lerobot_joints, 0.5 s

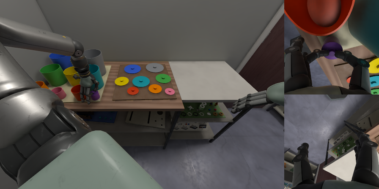R joints 135 19 -124 93 -71 41 68, 546 -127 234, 0 0 -100, 0 100 0, 126, tips 0 -75 145, 23 74 147, 0 74 147, -23 74 147. L joints 11 121 -44 105 -52 21 -62, 304 635 52, 0 0 -100, 94 34 0, 12, tips 0 16 127, 23 -78 145, 0 -13 129, -23 -77 145. Torso joints 653. Base. Head 40 45. Camera 116 55 562, 54 45 -71, 64 -77 0
{"right_j1.pos": 135.2, "right_j2.pos": 19.2, "right_j3.pos": -124.0, "right_j4.pos": 93.5, "right_j5.pos": -71.4, "right_j6.pos": 40.9, "right_j7.pos": 68.2, "right_grip.pos": 100, "right_thumb_x.pos": 0.0, "right_thumb_y.pos": -75.3, "right_thumb_z.pos": 145.1, "right_index_x.pos": 23.0, "right_index_y.pos": 73.6, "right_index_z.pos": 146.7, "right_middle_x.pos": 0.0, "right_middle_y.pos": 73.6, "right_middle_z.pos": 146.7, "right_ring_x.pos": -23.0, "right_ring_y.pos": 73.6, "right_ring_z.pos": 146.7, "left_j1.pos": 10.9, "left_j2.pos": 120.5, "left_j3.pos": -43.7, "left_j4.pos": 105.5, "left_j5.pos": -52.4, "left_j6.pos": 21.1, "left_j7.pos": -62.3, "left_grip.pos": 9, "left_thumb_x.pos": 0.0, "left_thumb_y.pos": 16.4, "left_thumb_z.pos": 127.3, "left_index_x.pos": 23.0, "left_index_y.pos": -78.1, "left_index_z.pos": 145.2, "left_middle_x.pos": 0.0, "left_middle_y.pos": -13.1, "left_middle_z.pos": 128.9, "left_ring_x.pos": -23.0, "left_ring_y.pos": -77.2, "left_ring_z.pos": 144.7, "t1.pos": 652.6, "forward.pos": 0.0, "left.pos": 0.0, "turn_left.pos": 0.0, "pan.pos": 40.1, "tilt.pos": 45.1}

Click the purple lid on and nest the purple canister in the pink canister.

{"right_j1.pos": 135.2, "right_j2.pos": 19.4, "right_j3.pos": -123.9, "right_j4.pos": 93.8, "right_j5.pos": -71.3, "right_j6.pos": 40.8, "right_j7.pos": 68.4, "right_grip.pos": 100, "right_thumb_x.pos": 0.0, "right_thumb_y.pos": -75.3, "right_thumb_z.pos": 145.1, "right_index_x.pos": 23.0, "right_index_y.pos": 73.6, "right_index_z.pos": 146.8, "right_middle_x.pos": 0.0, "right_middle_y.pos": 73.6, "right_middle_z.pos": 146.8, "right_ring_x.pos": -23.0, "right_ring_y.pos": 73.6, "right_ring_z.pos": 146.8, "left_j1.pos": 11.6, "left_j2.pos": 121.5, "left_j3.pos": -43.7, "left_j4.pos": 105.8, "left_j5.pos": -52.6, "left_j6.pos": 21.8, "left_j7.pos": -62.3, "left_grip.pos": 0, "left_thumb_x.pos": 0.0, "left_thumb_y.pos": 3.4, "left_thumb_z.pos": 120.4, "left_index_x.pos": 23.0, "left_index_y.pos": -77.7, "left_index_z.pos": 145.3, "left_middle_x.pos": 0.0, "left_middle_y.pos": 8.3, "left_middle_z.pos": 115.7, "left_ring_x.pos": -23.0, "left_ring_y.pos": -77.3, "left_ring_z.pos": 144.6, "t1.pos": 653.5, "forward.pos": 0.0, "left.pos": -0.1, "turn_left.pos": 0.0, "pan.pos": 39.9, "tilt.pos": 45.1}
